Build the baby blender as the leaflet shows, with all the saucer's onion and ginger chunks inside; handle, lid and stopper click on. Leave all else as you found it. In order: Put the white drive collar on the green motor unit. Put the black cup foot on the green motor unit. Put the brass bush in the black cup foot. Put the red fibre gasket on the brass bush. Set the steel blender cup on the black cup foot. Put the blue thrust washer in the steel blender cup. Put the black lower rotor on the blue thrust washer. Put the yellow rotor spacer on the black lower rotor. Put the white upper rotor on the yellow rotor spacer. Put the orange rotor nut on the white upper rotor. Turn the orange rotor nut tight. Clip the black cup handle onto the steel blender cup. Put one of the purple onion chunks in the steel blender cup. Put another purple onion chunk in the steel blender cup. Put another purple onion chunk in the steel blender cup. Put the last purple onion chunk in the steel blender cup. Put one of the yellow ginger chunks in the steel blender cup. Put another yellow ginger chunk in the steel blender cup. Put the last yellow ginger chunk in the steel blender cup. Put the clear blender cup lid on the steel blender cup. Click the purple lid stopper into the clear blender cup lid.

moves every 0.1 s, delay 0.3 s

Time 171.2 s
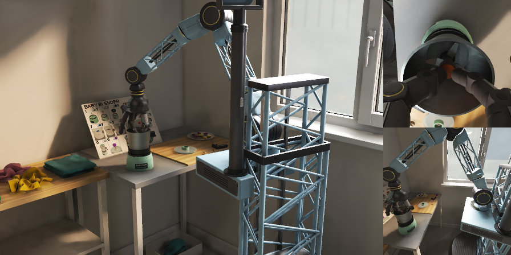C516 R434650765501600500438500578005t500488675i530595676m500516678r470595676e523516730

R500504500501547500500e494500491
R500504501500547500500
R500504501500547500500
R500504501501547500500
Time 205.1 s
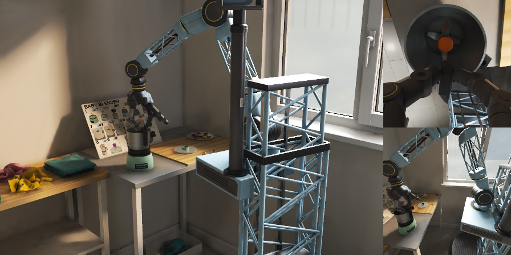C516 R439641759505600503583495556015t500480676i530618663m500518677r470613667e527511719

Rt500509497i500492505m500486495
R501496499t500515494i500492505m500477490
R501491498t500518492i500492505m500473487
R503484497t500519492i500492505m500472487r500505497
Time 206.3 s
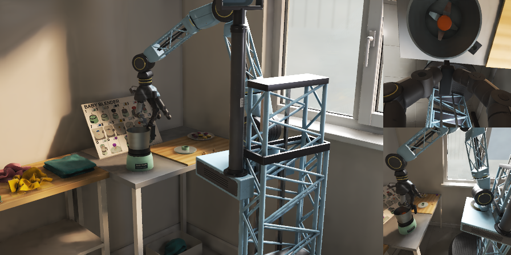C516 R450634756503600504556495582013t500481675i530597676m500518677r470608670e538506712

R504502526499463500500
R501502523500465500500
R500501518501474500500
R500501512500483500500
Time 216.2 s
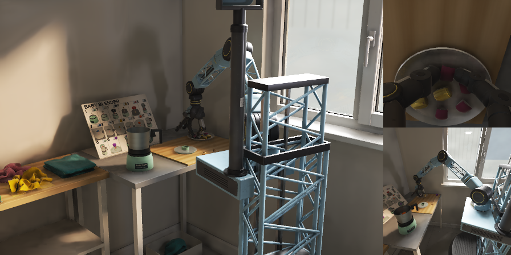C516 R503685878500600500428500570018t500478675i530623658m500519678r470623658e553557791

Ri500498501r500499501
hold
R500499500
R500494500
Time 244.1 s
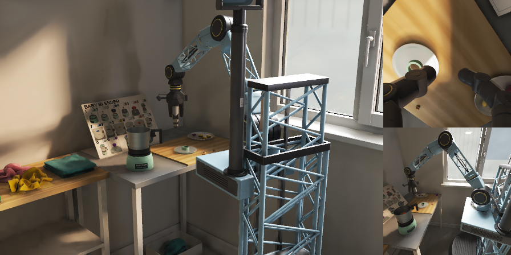C516 R481661849500600499512501599030t500472676i530625657m500526678r470624657e538534768

R530522553501522500500
R528522549501513500500
R524520542501506500500
R516515531502502500500
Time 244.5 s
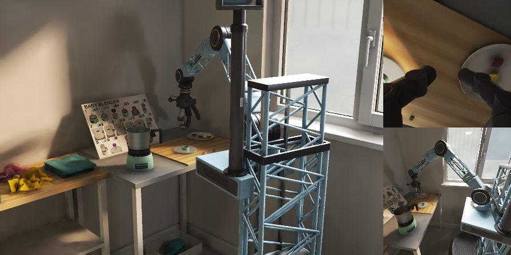C516 R492669870500600499548501588030t500472676i530625657m500526678r470624657e538547781

R510511519
R505506509501500500500
hold
hold
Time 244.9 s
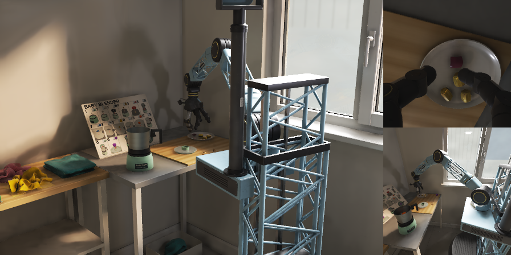C516 R502677886499600499556501583030t500472676i530625657m500526678r470624657e539558789

hold
hold
R500501500
R500504500500496500500
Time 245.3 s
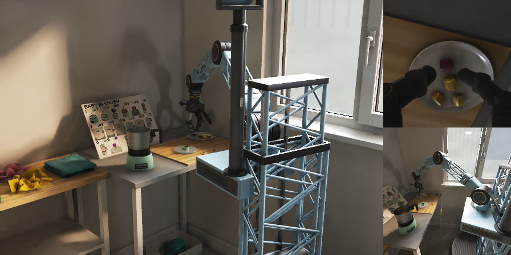C516 R502678887499600500556501583030t500472676i530625657m500526678r470624657e539559790

R500508500500492499500
R501514500500493499500e504507505
R500517500
R501514500
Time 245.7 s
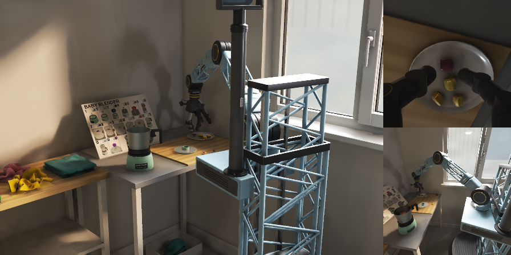C516 R502680887500600500552500586030t500472676i530625657m500526678r470624657e539560790

R500509500
hold
R500501500
Rt500502500m500497500
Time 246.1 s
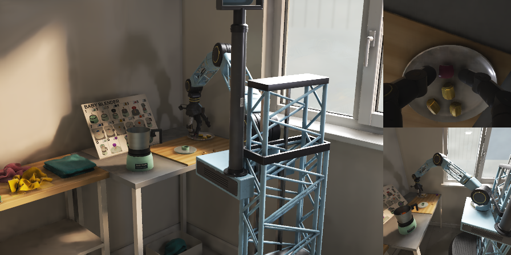C516 R502685887500600500549500587030t500472676i530625657m500526678r470624657e540563792

Rt500506500m500494500
Rt500509500m500491500
Rt500511500m500494500
Rt500505500m500494500
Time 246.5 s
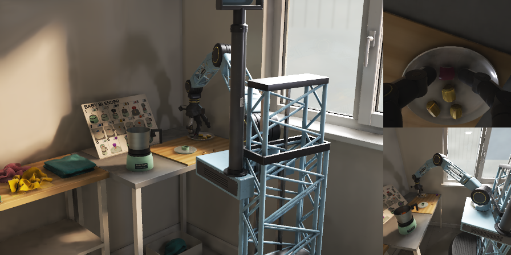C516 R502685887500600500549500587027t500474676i530625657m500524678r470624657e540563792

Rt500500499i500499501m500497498r500499501
R501502500i500498502r500497503
Rm500497498r500496504
Ri500498502
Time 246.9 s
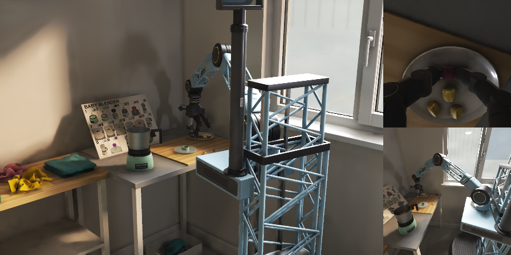C516 R502685887500600500549500587019t500478677i530625657m500520679r470624657e540563792

hold
hold
R500495500
R500488500500499500500
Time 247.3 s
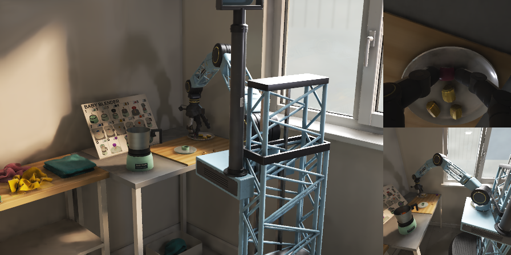C516 R502685887500600500549500587019t500477676i530622659m500520678r470621661e540563792

R500476500500498500500
R500467499500497500500
R498463496500497500500
R494464490500496500500
R485467476500497500500
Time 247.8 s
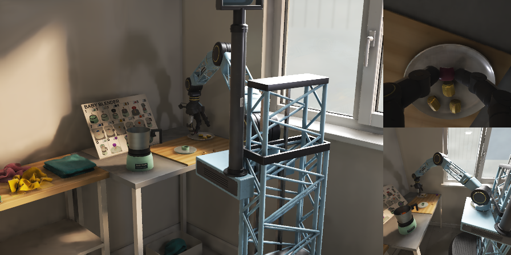C516 R502677887500600500547500588020t500477676i530622659m500520678r470620661e541558790

R477469462500497500500
R471472453500495500500
R469476450499492500500
R469479449499491500500
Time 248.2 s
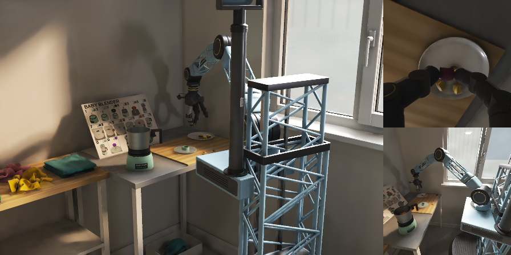C516 R498664880500600500543500590020t500477676i530622659m500520678r470620661e540546781

R468480448499490500500e497474470
R468482447499491500500e497476471
R467484447499492500500e495478471
R467485447499493500500e494480471
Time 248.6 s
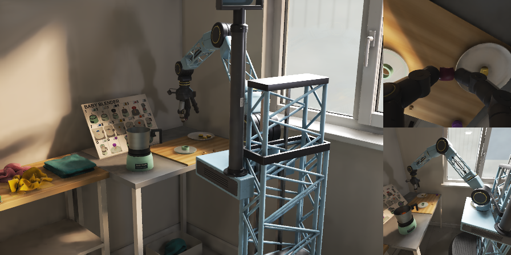C516 R485654859500600501533499594020t500477676i530622659m500520678r470620661e538533767

R467485447499493500500e494483472
R468486447499493500500e494484473
R468486447499493500500e494485474
R467486447499494500500e494487475
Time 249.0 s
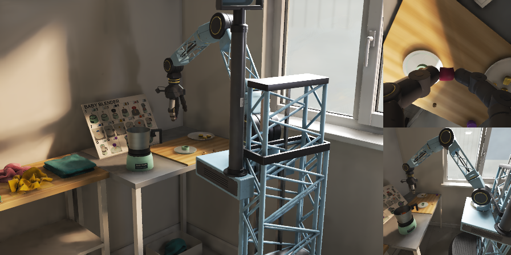C516 R471647836500600501522499598020t500477676i530622659m500520678r470620661e535524754

R467486447499493500500e494489476
R467486447499492500500e494490477
R468486447500491500500e494491478
R467488447500490500500
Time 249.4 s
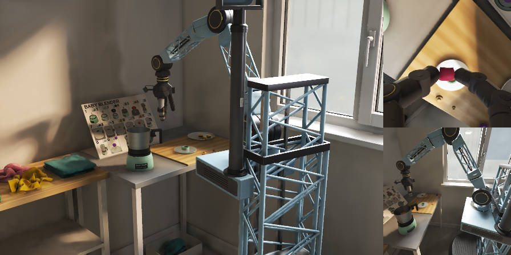C516 R457641813500600500512500599020t500477676i530622659m500520678r470620661e533518742

R467489446499489500500
R467491446499491500500
R468493448499494500500
R471498453499496500500
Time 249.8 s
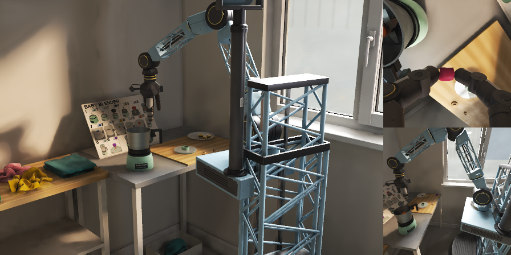C516 R443636790500600501498499600020t500477676i530622659m500520678r470620661e530514733

R476504462
R486509476500499500500
R494510488500499500500
R498506497
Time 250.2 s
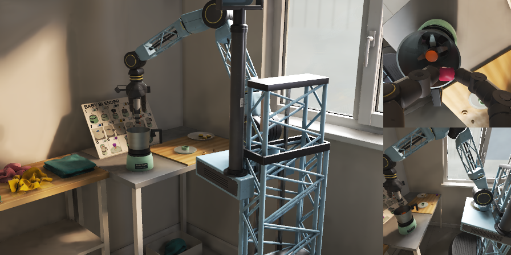C516 R429634767500600500489500599020t500477676i530622659m500520678r470620661e525514727

R500502500
hold
hold
R500503501
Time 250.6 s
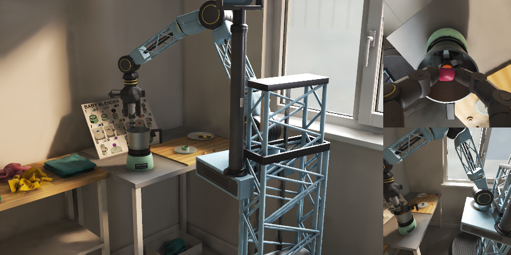C516 R427637764500600500488500599020t500477676i530622659m500520678r470620661e523515727

R501508501
R501513500
R501516500m500498500
R500514500m500499500
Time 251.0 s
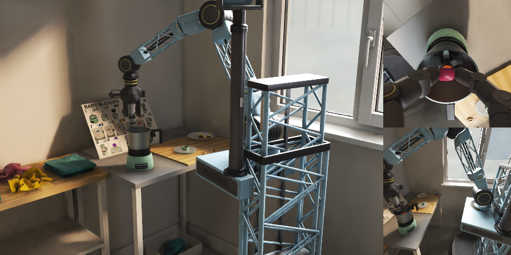C516 R428638764500600500488500599020t500477676i530622659m500520678r470620661e523515728

R501510500t500499500m500501500
hold
R500501500t500498500m500501500
Rm500501500
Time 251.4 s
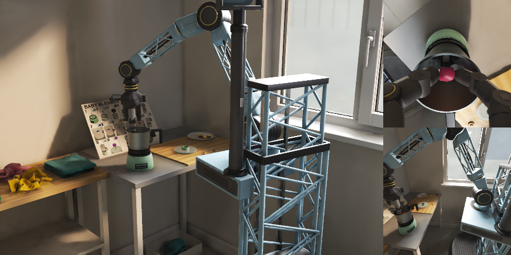C516 R428644764501600500488500599020t500477676i530622659m500521678r470620661e521516729

Rt500497500m500503500
Rt500498500i500501499r500502499
Ri500502498r500503497
Rt500499500r500503497
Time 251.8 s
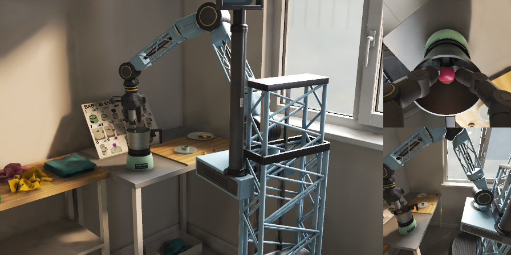C516 R428645764500600500488500599024t500475676i530622659m500522678r470620661e521516729

Rr500503497
R500495500i500504497r500505496
R500488500
R501481500500498500500
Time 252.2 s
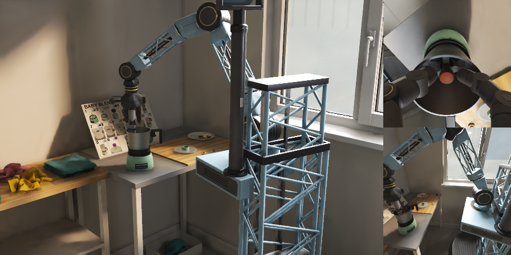C516 R428644764500600500488500599027t500473676i530621660m500524678r470620661e521516729

R501476500500497500500i500501499
R504480506500497500500
R510488514500497500500
R519497527499497500500e512499510
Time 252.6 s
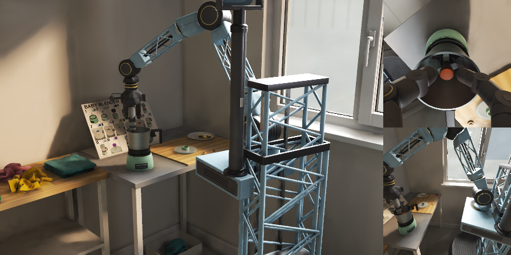C516 R428637764500600500486500599028t500473676i530625657m500524678r470625657e524515727

R527503539499497500500e514501515
R534507548500492500500e515502517
R536509551500484500500
R537510552500481500500
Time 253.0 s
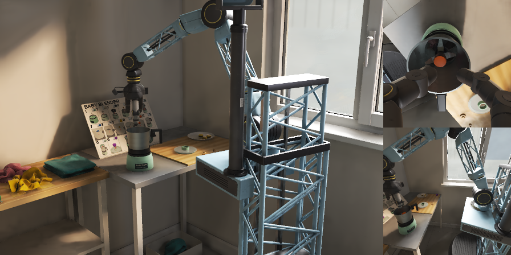C516 R435635775500600500481500598028t500473676i530625657m500524678r470625657e528514730

R538512554500482500500
R538512553500484500500t500496500m500504500
R537512552500485500500
R537513552501486500500t500497500
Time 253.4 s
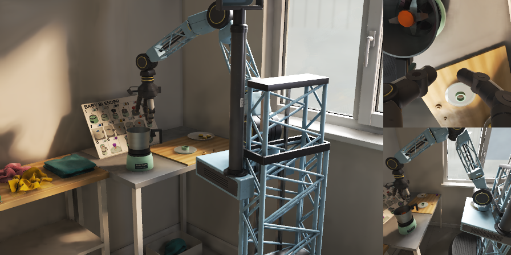C516 R449638794500600500461500592028t500473676i530625657m500524678r470625657e535516739

R537514553501487500500
R537513553501487500500e517515530
R537513553500488500500e518517531
R537514552500487500500e517518531
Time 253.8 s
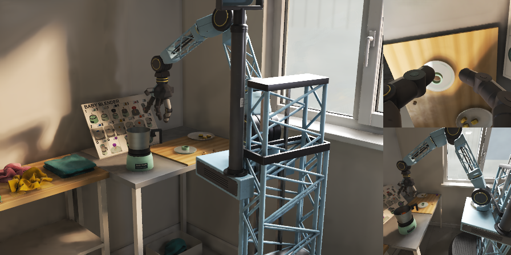C516 R466645820499600500439500580035t500470676i530625657m500528678r470625657e541520750

R536514552501486499500e516519530
R536515552501484499500
R536517552501482500500
R536519551501481500500
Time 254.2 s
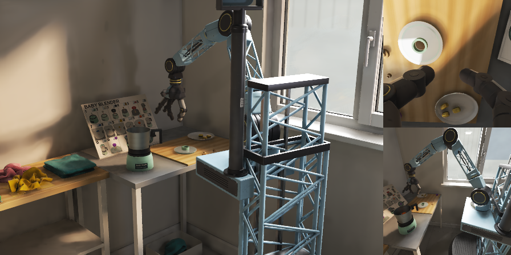C516 R480650840499600499427500568035t500470676i530625657m500528678r470625657e549528764

R535520550500480500500
R534524549500484500500
R533529548501490500500
R529533540501494500500
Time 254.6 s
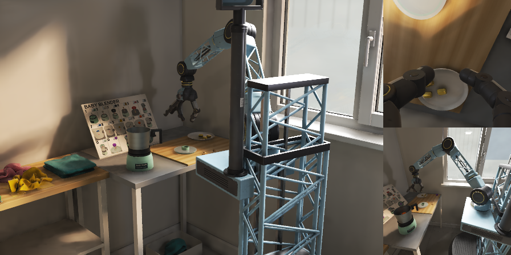C516 R496657862500600499411500546035t500470676i530625657m500528678r470625657e556540778

R521536530501494500500
R512531518501495500500
R505522507501496500500
R500511501
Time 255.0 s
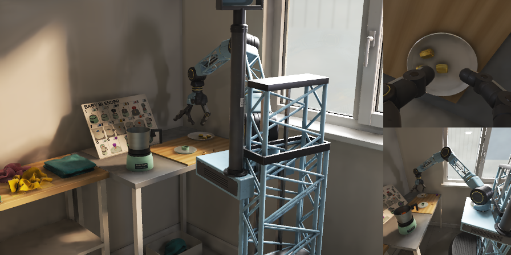C516 R509670880500600499405500532035t500470676i530625657m500528678r470625657e561555790

R499505500501499500500e503502501
hold
hold
R500499499
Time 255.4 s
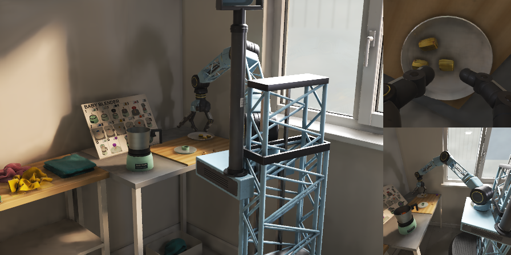C516 R511678884500600499404500527035t500470676i530625657m500528678r470625657e562559793

hold
R500501500t500503500m500497500
R499506501500502500500t500506500m500493500
R498511502500503500500t500509500m500490500
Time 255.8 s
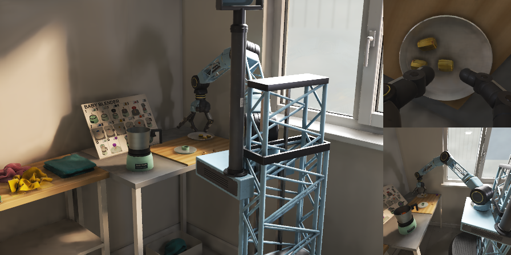C516 R511678884500600500404500527035t500470676i530625657m500528678r470625657e562559793

R499513501t500505500m500494500
R500510500t500505500m500494500
R500505500t500501500m500498499
Rt500504499i500496503m500494498r500497503
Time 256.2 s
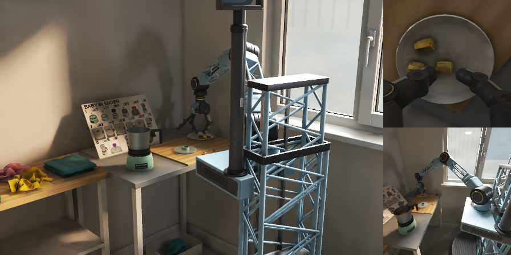C516 R511682884500600500404500530020t500477676i530625657m500520678r470625657e561561794

Ri500493506m500494498r500493506
Ri500493506r500493506
Rt500504499i500492506r500493506
R498501500i500492506m500497499r500494505
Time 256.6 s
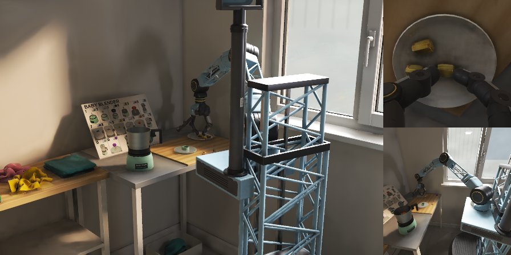C516 R510683884500600500404500529015t500478676i530621660m500517677r470623659e561562794

R496501501t500504499i500493505m500497499
R494501502i500493505r500498502
R494502502i500495503
R495501501t500501500i500499500m500499500
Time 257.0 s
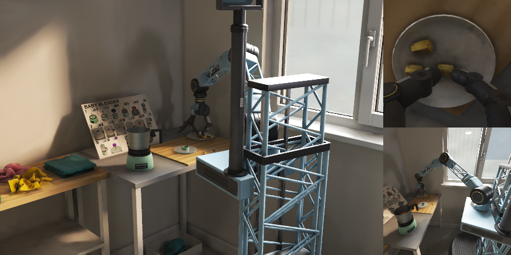C516 R510683884500600500404500529011t500480675i530612667m500515677r470615665e560562794

R498499500t500499500i500504497m500501500r500502499
Rt500498500i500505497
Rt500497500m500502500
hold
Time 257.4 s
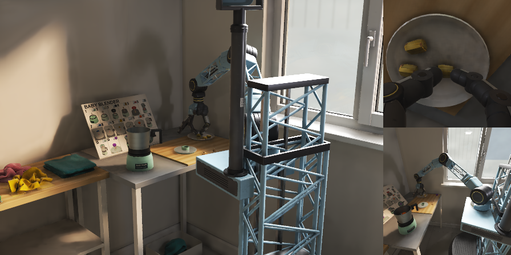C516 R508683885500600500404500529010t500481675i530610668m500515677r470614666e559562795

Rt500497500m500503500
Rt500494500i500502499m500507500r500502499
Rt500491501i500507495m500510501r500506496
Rt500493501i500508493m500509501r500507494
Ri500507494m500506501r500506494
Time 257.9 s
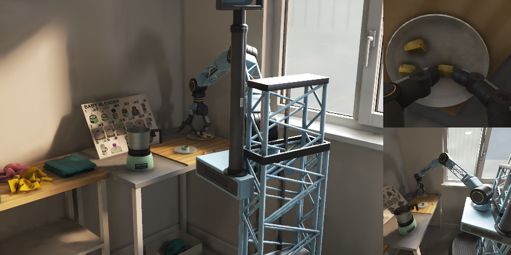C516 R508683885500600500404500529017t500477675i530613666m500518677r470616665e559562795

Ri500506495r500505495
Rm500502500r500503497
Rt500499500i500502498
R501503499m500501500
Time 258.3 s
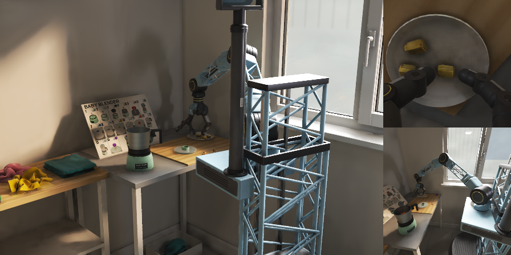C516 R508683885500600500404500529032t500471676i530622659m500527678r470622659e559562795

R502506499
R502508499r500501500
R501507500
hold
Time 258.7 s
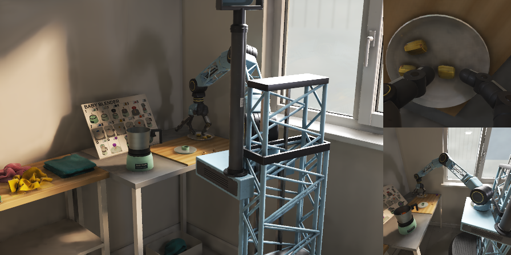C516 R508684885500600500404500529034t500470676i530624657m500528678r470624657e559563795

hold
Rt500502500m500499500
Rt500505500m500495500
Rt500509500m500492500
Rt500511500m500489500
Rt500506500m500496500
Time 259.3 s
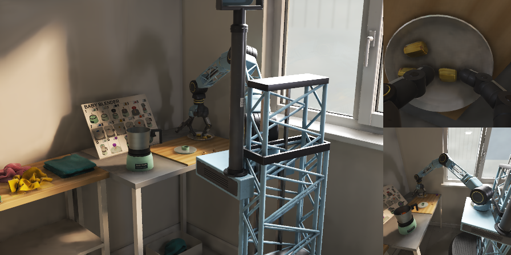C516 R509685885500600500404500529034t500470676i530624657m500528678r470625657e559563795

Rt500500499i500498502m500499499r500499501
Ri500497503r500498502
Ri500496504r500497502
Ri500496503
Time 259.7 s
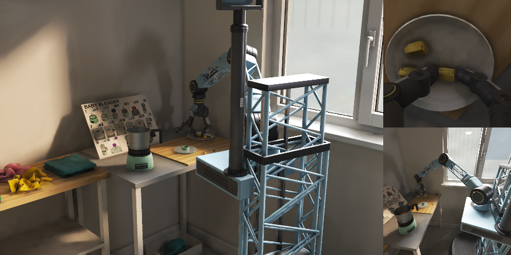C516 R509685885500600500404500529022t500476676i530624657m500522679r470625657e559563795

Ri500499501r500499501
Rr500498502
Ri500499501
R500496500i500500499r500498501
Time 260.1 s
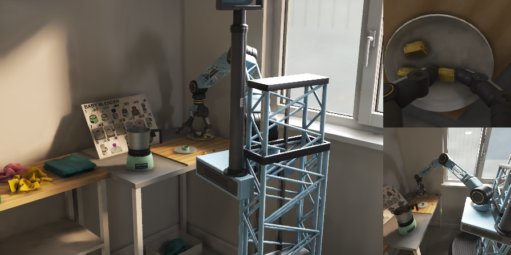C516 R509685885500600500404500529023t500475675i530620661m500522677r470621660e559563795

R500488500
R500474500500501500500i500500499r500499500
R499464499500503500500i500499501
R498458497500503500500
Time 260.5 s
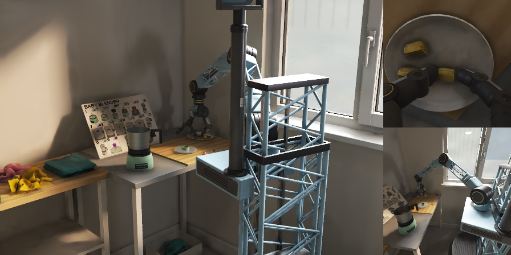C516 R509684885500600500404500529023t500475675i530619661m500522677r470619661e559562795

R495456493500503500500
R487458479500503500500
R478463465500503500500e497467475
R471469454500504500500e494466472
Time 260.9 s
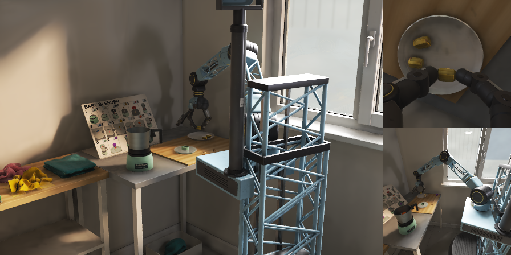C516 R508669884500600500405500533023t500475675i530619661m500522677r470618662e559554789

R469474450499505499500e490467470
R466478447499506500500
R466481447499506500500
R467484446499506500500
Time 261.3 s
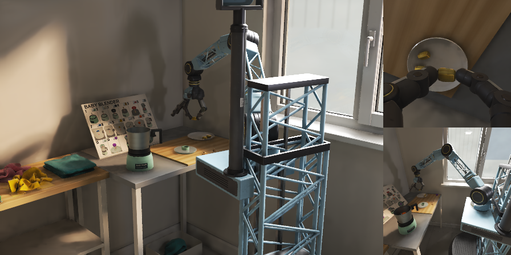C516 R497653866500600501408500539023t500475675i530619662m500522677r470618662e557539777

R466486446499506500500
R465487446499505500500
R466487446499505500500
R466488446499505500500
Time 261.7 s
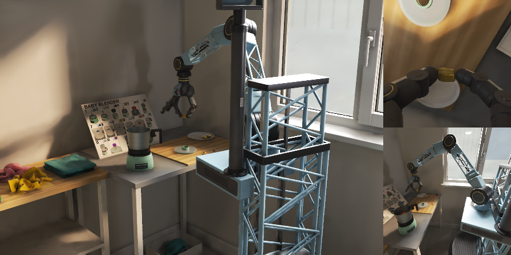C516 R484647846500600501411500546023t500475675i530619662m500522677r470618662e551527763

R466488446500504500500e490486474
R465488446500504500500
R466488446499505500500
R465489445499505500500
